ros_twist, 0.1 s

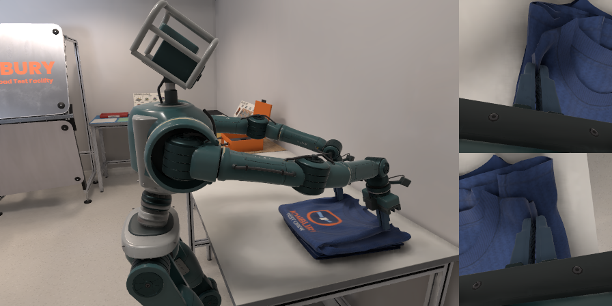R 686 -157 84, 28 -4 -96, 6 -100 6, 4. L 660 71 85, 27 7 -96, 8 -100 -5, 4. Base. Camera 30 -895 581, 18 94 -28, 98 -19 -1

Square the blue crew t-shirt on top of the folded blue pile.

right_twist: {linear: {x: 0.024, y: -0.004, z: 0.002}, angular: {x: 0.00, y: -0.11, z: 0.00}}
right_gripper: {position: 0.006}
left_twist: {linear: {x: 0.026, y: -0.003, z: 0.004}, angular: {x: 0.01, y: -0.11, z: 0.00}}
left_gripper: {position: 0.000}
cmd_vel: {linear: {x: 0.000, y: 0.000}, angular: {z: 0.00}}
